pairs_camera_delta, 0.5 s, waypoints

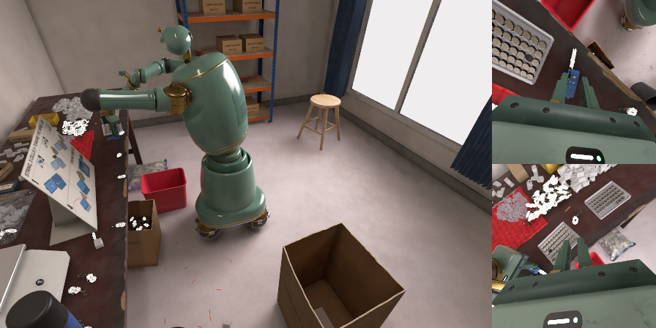R -710 -360 1491, -70 52 48, 12 -58 80, 14. L -710 -163 1422, -1 81 58, 73 41 -55, 24. Base. Camera 1450, 0 -81 -59

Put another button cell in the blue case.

R: position x=-1 y=+7 z=-1 rotation rx=+0.0 ry=+0.2 rz=+0.1 | L: position x=-4 y=-16 z=-13 rotation rx=+3.7 ry=-0.7 rz=-3.2 | base forward=+0 left=+0 turn_left=+0.0
